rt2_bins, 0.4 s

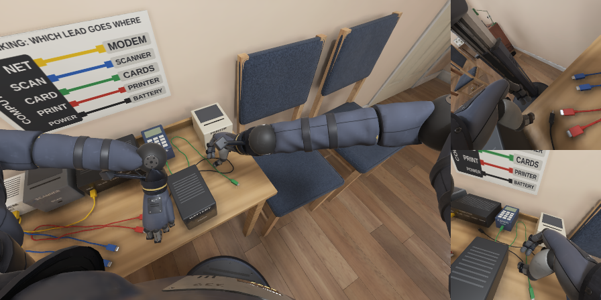R 451 99 162, -22 35 -91, 84 54 0, 20, tips 15 29 124, 24 64 125, 7 65 126, -10 40 66, -21 39 60. L 237 231 103, -5 13 -99, 94 34 0, 24, tips 15 -27 124, 23 -66 125, 6 -67 125, -10 -40 66, -21 -39 60. Base. Head 9 54. Camera 122 11 685, 58 9 -81, 15 -99 0

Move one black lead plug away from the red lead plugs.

0 128 128 128 128 128 128 201 128 128 128 128 128 128 128 128 128 128 128 128 128 128 128 144 144 125 128 129 225 190 128 128 128 128 128 128 128 128 128 128 128 128 128 128 128 128 128 128 128 128
